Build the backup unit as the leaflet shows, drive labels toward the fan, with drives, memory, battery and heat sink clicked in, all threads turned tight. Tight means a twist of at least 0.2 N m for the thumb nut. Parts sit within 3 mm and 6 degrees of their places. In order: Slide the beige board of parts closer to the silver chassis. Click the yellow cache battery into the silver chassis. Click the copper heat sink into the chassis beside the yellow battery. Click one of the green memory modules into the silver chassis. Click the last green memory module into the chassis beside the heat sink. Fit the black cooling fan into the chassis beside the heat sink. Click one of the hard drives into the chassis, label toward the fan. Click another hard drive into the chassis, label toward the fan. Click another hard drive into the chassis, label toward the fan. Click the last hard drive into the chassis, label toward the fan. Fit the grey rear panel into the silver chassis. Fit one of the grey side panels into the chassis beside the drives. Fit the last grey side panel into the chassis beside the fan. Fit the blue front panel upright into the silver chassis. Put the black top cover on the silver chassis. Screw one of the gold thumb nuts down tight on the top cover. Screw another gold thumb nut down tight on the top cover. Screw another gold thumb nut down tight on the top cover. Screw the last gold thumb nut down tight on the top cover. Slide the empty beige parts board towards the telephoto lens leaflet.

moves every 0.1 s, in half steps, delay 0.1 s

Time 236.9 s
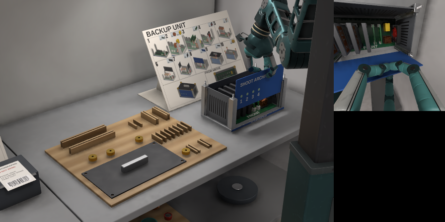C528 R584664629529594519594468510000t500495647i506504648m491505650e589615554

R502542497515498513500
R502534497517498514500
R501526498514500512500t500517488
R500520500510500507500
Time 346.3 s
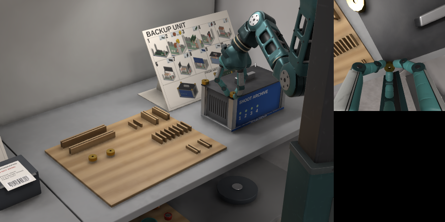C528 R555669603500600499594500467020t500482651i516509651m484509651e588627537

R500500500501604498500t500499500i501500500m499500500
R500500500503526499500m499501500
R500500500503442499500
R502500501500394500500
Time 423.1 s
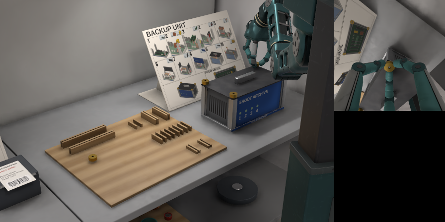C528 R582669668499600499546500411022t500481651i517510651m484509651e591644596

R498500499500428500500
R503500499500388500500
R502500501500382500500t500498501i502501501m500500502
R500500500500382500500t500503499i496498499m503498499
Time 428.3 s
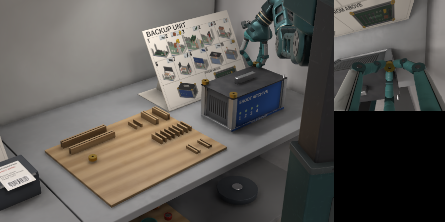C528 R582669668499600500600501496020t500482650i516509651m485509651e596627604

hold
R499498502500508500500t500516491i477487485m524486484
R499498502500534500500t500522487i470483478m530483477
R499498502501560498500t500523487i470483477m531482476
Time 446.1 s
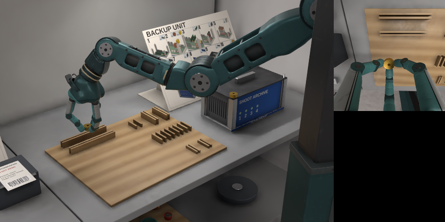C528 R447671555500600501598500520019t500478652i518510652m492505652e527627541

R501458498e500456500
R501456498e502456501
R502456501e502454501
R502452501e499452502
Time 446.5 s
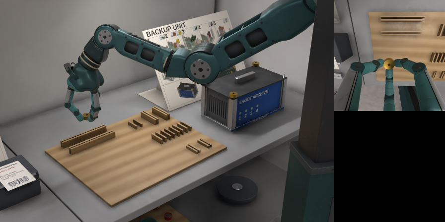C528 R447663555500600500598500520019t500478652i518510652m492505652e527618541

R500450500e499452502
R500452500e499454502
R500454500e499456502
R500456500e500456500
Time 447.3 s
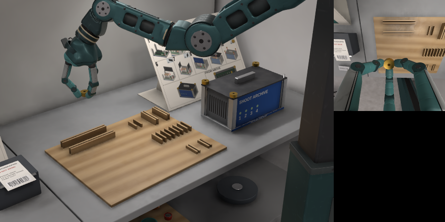C528 R447644555500600501598500520018t500478652i518510651m492505652e527597541

R503486499i488492494m509493494e502482501
Ri488492494m509493494
Ri488492494m508493494
Ri488492494m508493495
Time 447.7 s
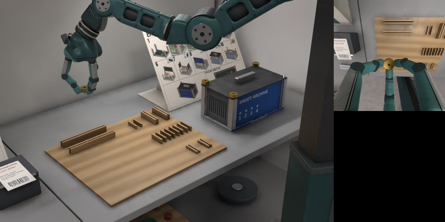C528 R447642555500600500598500520018t500478652i518510652m492505651e527595541

Ri488492494m508493495
Ri488492494m508493495
R505494503i488492494m509493494
R514486507i488492494m509493494
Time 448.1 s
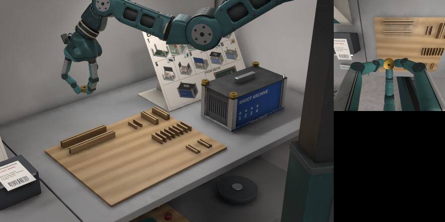C528 R447642555500600500598500520019t500478652i518510652m491505652e527595541

R536482518i488492494m508493495
R559482531i488492494m508493495
R581488544i488492494m508493495
R594490550498500499500i488492494m508493495
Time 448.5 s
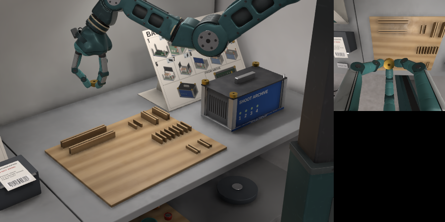C528 R455639559499600501598501520019t500478652i518510652m491505652e532600542

R602494553i488492494m508493495
R602496553i488492494m508493495
R601498550i488492494m508493495
R602500553i488492494m508493495
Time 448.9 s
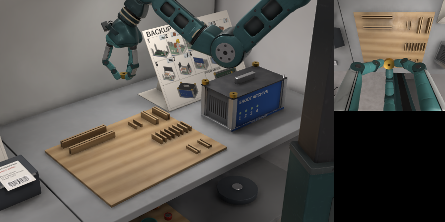C528 R478638571499600500598501520019t500478652i518510652m491505652e547611547

R602502553499502497500i488492494m508493495
R602502553i488492494m508493495
R603502554i488492494m508493495
R602504553i488492494m508493495
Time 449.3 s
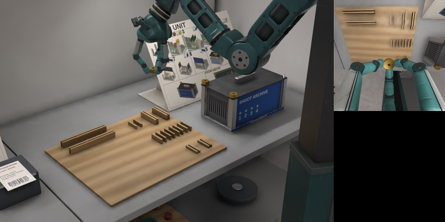C528 R496638581499600500598501519019t500478652i518510652m491505652e556615550

R602504553i488492494m508493495
R602506553i488492494m508493495
R601506555i488492494m508493495
R600508552i488492494m508493495
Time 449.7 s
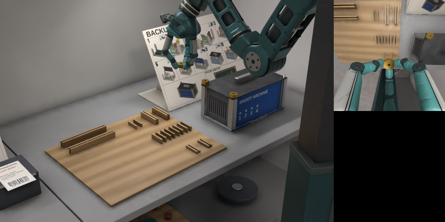C528 R517639592499600500598501519019t500478652i518510652m491505652e567619553

R597506553500502500500i488492494m508493495
R592508549i488492494m508493495
R587506553502504501500i488492494m508493495
R585506561505506503500i488492494m508493495
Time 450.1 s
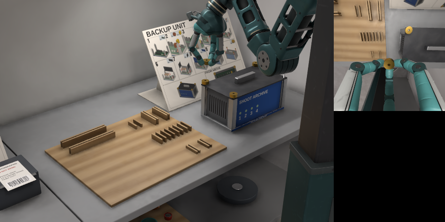C528 R536640602499600500598501518019t500478652i518510652m491505652e576620556

R584506565507506505500i488492494m508493495
R586508569507506505500i488492494m508493495
R589510568508508503500i488492494m508493495
R590510567508508503500i488492494m508493495
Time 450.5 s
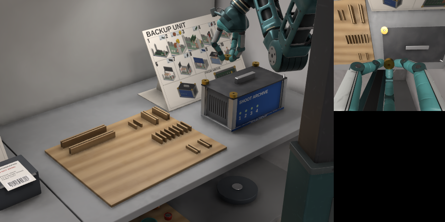C528 R553642616495600504599504514019t500478652i518510652m491505652e584619560

R592512564507506500500i488492494m508493495
R595516560506504499500i488492494m508493495
R596518559505504496500i488492494m508493495
R596522554i488492494m508492495
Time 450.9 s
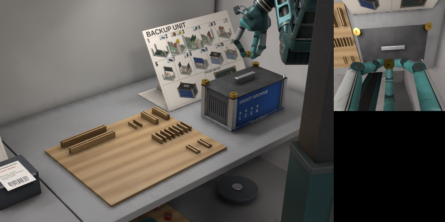C528 R575646630495600508599504510019t500478652i518510652m491505652e594616567

R598524548502500494500i488492494m508492495
R600530542500498493500i488492494m508492495
R597534533497496493500t500512495i488492494m507492495
R589538522493494495500i488492494m507492495
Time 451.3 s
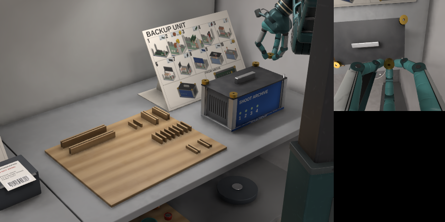C528 R593651639498600508599501510019t500478652i518510652m491505652e600612572

R571542510491492496500i488492494m507492495
R548544497489492498500i488492494m508492495
R527540489491492499500i488492494m507492495
R511530491494496498500i488492494m507492495
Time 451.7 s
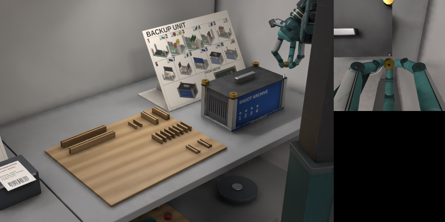C528 R606660640499600501599501516019t500478652i518510652m491505652e607606578

R501520496i488492494m508492495
R498508499i488492494m508492495
Ri488492494m508492495
Ri488492494m507492495
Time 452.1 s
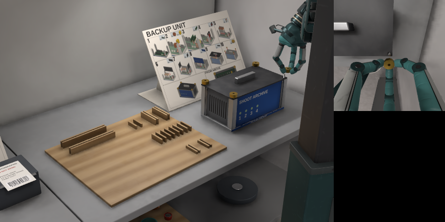C528 R607663639500600500599500517019t500478652i518510652m491505652e607606579

Ri488492494m507492494
R496502502i488492494m507492494
R492506509i488492494m507492495
R491508513i488492494m507492495
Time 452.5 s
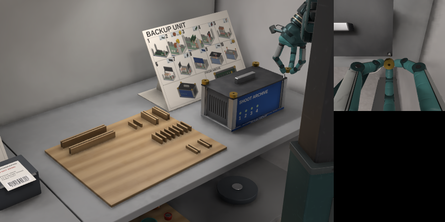C528 R606664640500600500599500517019t500478652i518510652m491505651e607606579

R491508513i488492494m507492495
R494508508i488492494m507492495
R498510503i488492494m507492495
R500512500502500501500i488492494m507492495
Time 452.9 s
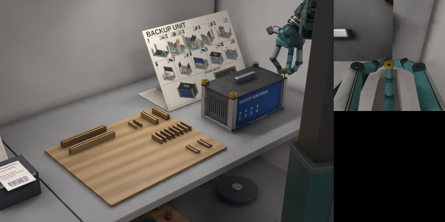C528 R605665642500600500599500517019t500478652i518510652m491505652e606604581

R500512500i488492494m507492495
R500510500i488492494m507492495
Ri488492494m507492495
Ri488492494m507492495
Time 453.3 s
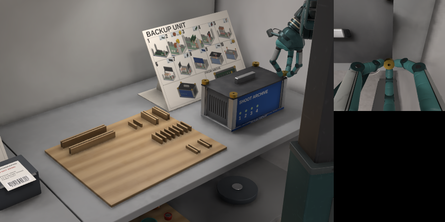C528 R605668642500600500599500517019t500478652i518510652m491505652e607604581

Ri488492494m507492495
Ri488492494m507492495
Rt500517492i482489490m513489491
R500502500i482488490m514489491
Rt500508497i491494496m507494496
R500502500t500499500i500500501m499500500
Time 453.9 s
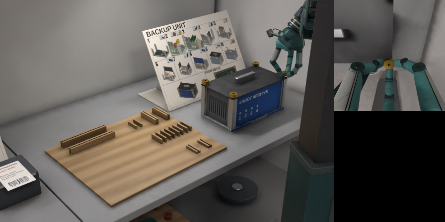C528 R605668642500600500599500517018t500478652i518510652m492505651e607604581

Rt500499500i501501500m498501500
Rt500498500i501501500m498501500
Rt500498500i502501499m498501500
Rt500498500i502501500m498501500
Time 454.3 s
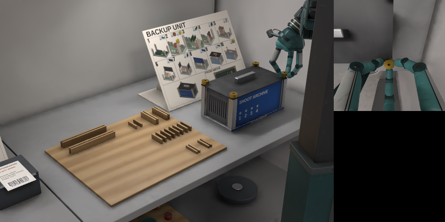C528 R605668642500600500599500517024t500475652i520511652m489506652e607604581

Ri502501500m498501500
Rm495503500
Rt500501500m491505500
Rt500502500
R499500502m494504500
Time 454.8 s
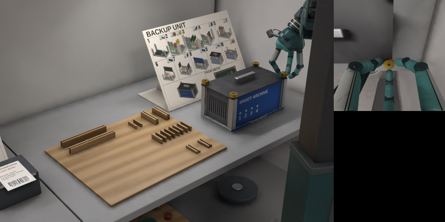C528 R605668642500600500599500517030t500474652i521512652m483510652e607604581

R495500504t500500501
R493500507t500501500i498499500m502499500
R492500509t500505498i493496498m507496498
R493498507t500510496i488493495m513493495
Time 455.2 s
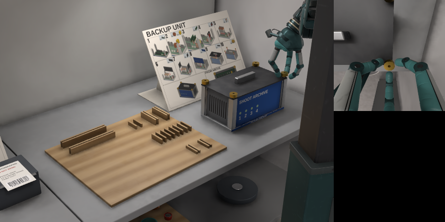C528 R604668643500600500599500517028t500477652i519511652m482511652e606603582

Rt500500501i501501501m498501501
Rt500496502m495503502
Ri505503502m494503502
R500500500t500500501i501501501m498501501
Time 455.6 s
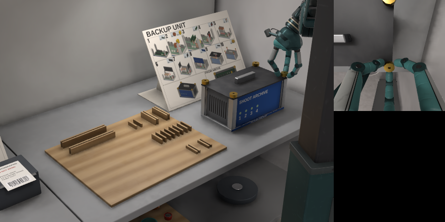C528 R603668643500600500599500517029t500477653i519511652m481511652e606603582

Rt500502499i498499499m502499499
R502502501498500499500t500507497i491495496m509495496
R500502500498528499500t500503500i497498500m503498500
R500500500500574500500t500504499i496498499m504498499
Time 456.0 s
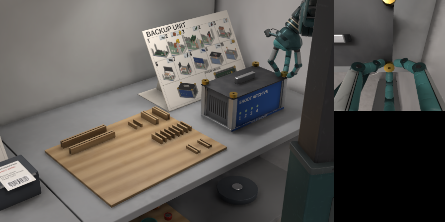C528 R603668643500600499599500511023t500480652i517510651m483510651e606604582

R501500498501606498500t500509496i490494495m511494495
R499500497500618500500t500516492i482489489m519489488
R498500499500618500500t500514493i484491490m517490490
R498498499502620501500i485491491m515491491
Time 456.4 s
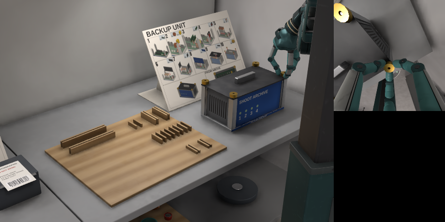C528 R603668643500600499578499438020t500481651i515509651m484509651e603614569

R498498499501618498500t500506497i493496496m507496496
R498498499501618498500t500499500i500500501m500500501
R500498500501560498500t500499500i501501500m499501500
R500498500501472498500t500498500i501501500m498501500
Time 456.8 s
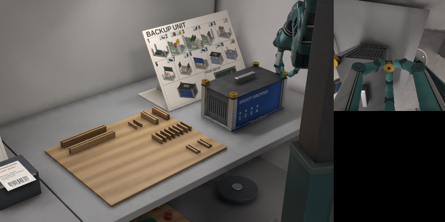C528 R603668643499600499519500402022t500480652i516509652m483510652e598619562

R500500500501406498500i501501499
R502502501500384500500t500499500
R501500503500382500500
R501498503500380500500t500498501i502501501m498501501
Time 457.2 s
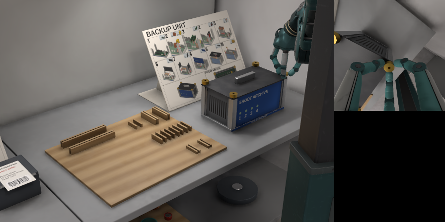C528 R603668643501600500579499439026t500478652i518510651m482510651e602615568

R500498500499380502500t500499501
R500500500499382502500t500506498i494496498m507496498
R500500500499440502500t500502500i499500501m501499501
R499500502499528502500t500503499i498499499m502499499
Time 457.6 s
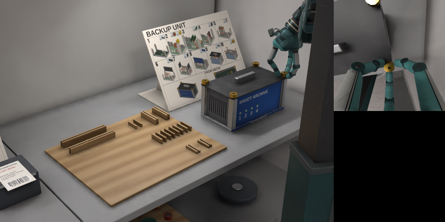C528 R603668643500600500600500506023t500480652i517510651m483510652e606605580

R500500500500594500500t500507497i491495495m509495495
R499498497500616500500t500513494i484491491m517490490
R499498497501620498500t500514493i484491490m518489489
R498498499501620498500i484491491m516491490
